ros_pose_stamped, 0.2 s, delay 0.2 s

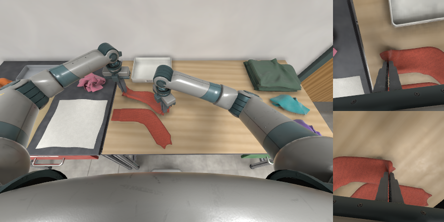R 508 14 854, 0 0 -100, -83 -56 0, 4. L 648 261 853, 0 0 -100, 1 -100 0, 4. Base. Head 0 60. Camera 124 2 1509, 50 0 -87, 0 -100 0
right_pose: {position: {x: 0.5082, y: 0.0140, z: 0.8535}, orientation: {x: -0.884, y: 0.468, z: -0.001, w: 0.001}}
right_gripper: {position: 0.0039}
left_pose: {position: {x: 0.6483, y: 0.2605, z: 0.8531}, orientation: {x: 1.000, y: 0.003, z: 0.001, w: 0.000}}
left_gripper: {position: 0.0045}
base: {forward: 0.0000, left: 0.0000, turn_left: 0.000}
head: {pan: 0.001, tilt: 1.045}

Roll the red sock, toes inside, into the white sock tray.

right_pose: {position: {x: 0.4579, y: 0.0175, z: 0.8609}, orientation: {x: -0.884, y: 0.468, z: 0.000, w: 0.000}}
right_gripper: {position: 0.0056}
left_pose: {position: {x: 0.5973, y: 0.2648, z: 0.8602}, orientation: {x: 1.000, y: 0.003, z: -0.001, w: 0.001}}
left_gripper: {position: 0.0062}
base: {forward: 0.0001, left: -0.0001, turn_left: 0.000}
